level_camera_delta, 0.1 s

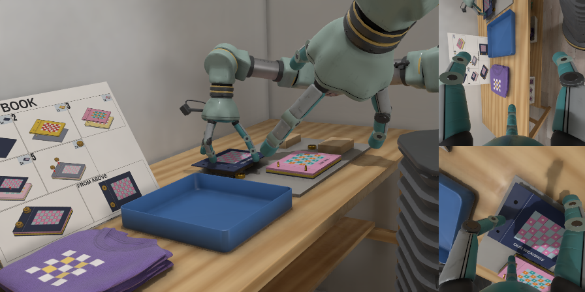R -20 354 1297, -10 99 -14, 56 17 81, 123, tips 0 -21 146, 81 47 141, -82 46 141. L 112 129 648, -25 68 69, 91 41 -8, 142, tips 0 82 147, 71 -41 147, -71 -41 147. Base. Camera 411, -1 24 97, 100 5 0

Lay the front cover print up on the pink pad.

R500511500500500500499t500500500i500499500m500500500 L500500500500500500500 B500500500
